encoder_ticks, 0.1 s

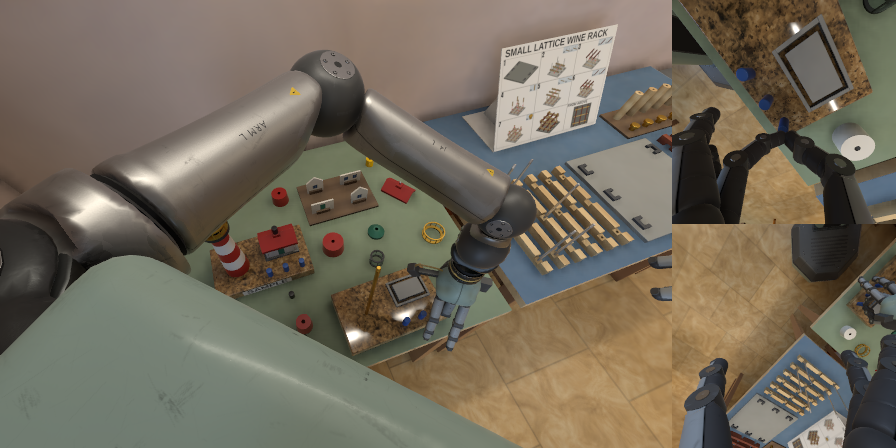R joints -18 129 22 122 -68 30 52, 425 -368 1166, 0 0 -100, 0 100 0, 126, tips 0 -76 145, 23 102 130, 0 74 147, -23 102 130. L joints 86 -2 -112 90 -66 -1 11, 411 -85 879, -6 -4 -100, 99 15 -7, 0, tips 0 8 144, 23 -78 145, 0 -4 145, -23 -86 142. Torso joints 818. Base. Head 26 57. Camera 118 28 1531, 48 24 -84, 43 -90 0
1848,3514,2303,3440,1270,2394,2641,126,0,-76,145,23,102,130,0,74,147,-23,102,130,3024,2020,777,3070,1299,2037,2170,0,0,8,144,23,-78,145,0,-4,145,-23,-86,142,818,0,0,2048,2341,2699

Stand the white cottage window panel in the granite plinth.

1848,3514,2303,3440,1270,2394,2641,126,0,-75,145,23,103,129,0,74,147,-23,103,129,3027,2021,781,3073,1296,2040,2171,0,0,5,140,23,-81,143,0,3,140,-23,-91,138,818,0,0,2048,2341,2699
